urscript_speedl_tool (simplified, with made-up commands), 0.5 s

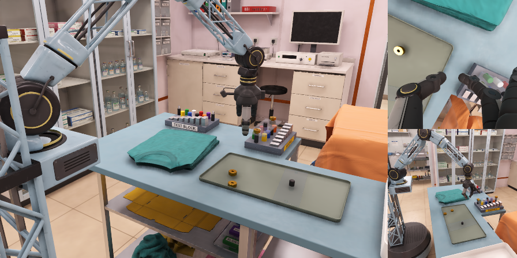R 205 407 1150, 2 100 5, 17 -5 98, 26, tips 0 -26 175, 30 124 157, 0 24 178, -30 125 157. Base. Camera 537, 0 34 94, 100 0 0

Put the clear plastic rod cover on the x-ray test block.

speedl(in_tool([-0.175, -0.226, -0.009, 0.01, -0.01, 0.26]), a=5)
rq_move(211)
set_thumb([0.000, 0.000, 0.000])
set_index([0.000, 0.000, 0.000])
set_middle([0.000, 0.000, 0.000])
set_ring([0.000, 0.000, 0.000])
set_base([0.000, 0.000, 0.000])
